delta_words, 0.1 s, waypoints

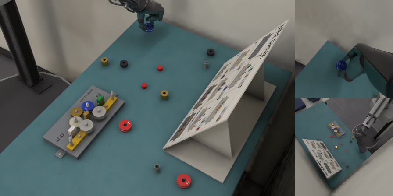R 9 833 1034, 0 100 0, 60 0 80, 12, tips 15 24 122, 15 70 123, 7 32 77, -8 29 69, -17 30 60. Base. Camera 890, 1 77 63, 100 -1 0

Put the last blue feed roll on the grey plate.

R left 53 up 32 near 104 tipaway 1 close 12t501518495i503481496m500499495r500500495l500501497 B500501500
